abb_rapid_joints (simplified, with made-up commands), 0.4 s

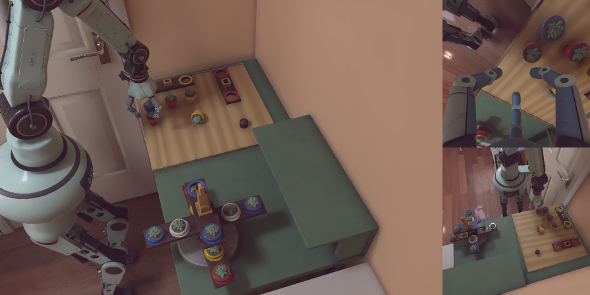R joints -29 13 134 -8 27 18, 291 164 119, 1 0 -100, 95 31 1, 55, tips 0 -36 147, 30 18 146, -30 17 147. Torso joints 292. Base. Camera 473 -899 1130, 4 65 -76, 99 -11 -4
MoveAbsJ [-28.7,13.3,133.6,-7.9,27.1,17.8], v10, fine, tool0;
g_MoveTo 54.6;
Set_thumb [0.0,-35.6,146.6];
Set_index [30.5,17.5,146.4];
Set_middle [-30.5,17.4,146.7];
Set_torso [292.3];
Set_base [0.0,0.0,0.0];

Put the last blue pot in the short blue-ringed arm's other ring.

MoveAbsJ [-40.6,21.7,125.4,-9.2,28.1,28.8], v300, fine, tool0;
g_MoveTo 54.9;
Set_thumb [0.0,-35.9,146.7];
Set_index [30.7,17.3,146.3];
Set_middle [-30.7,17.7,146.8];
